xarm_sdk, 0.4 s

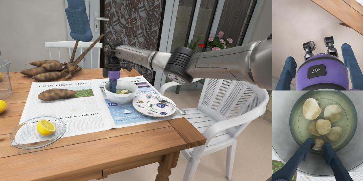R 583 -567 32, 0 0 -100, -66 75 0, 21. L 372 -62 377, 0 0 -100, 0 -100 0, 100. Camera 212 70 414, 33 -83 -44, -91 -41 9
right.set_servo_cartesian([582.7, -566.7, 31.7, -179.9, -0.1, -138.7])
right.set_gripper_position(181)
left.set_servo_cartesian([371.6, -61.5, 376.6, 180.0, 0.0, 0.0])
left.set_gripper_position(850)

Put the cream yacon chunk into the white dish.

right.set_servo_cartesian([583.9, -566.8, 32.9, -180.0, -0.1, -138.8])
right.set_gripper_position(140)
left.set_servo_cartesian([371.5, -61.6, 376.6, 180.0, 0.0, 0.0])
